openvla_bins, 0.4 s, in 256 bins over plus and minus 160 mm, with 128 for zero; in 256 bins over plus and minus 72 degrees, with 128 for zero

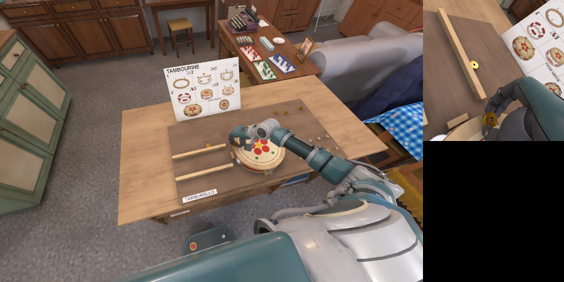R 125 16 799, 0 55 84, -77 -53 35, 17, tips 15 31 124, 24 62 125, 6 64 125, -10 42 56, -22 42 51. Base. Camera 763, 0 -54 -84

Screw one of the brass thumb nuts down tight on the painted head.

128 129 128 129 167 189 6 127 125 129 128 130 128 128 129 129 129 129 127 128 128 128 128 128 128
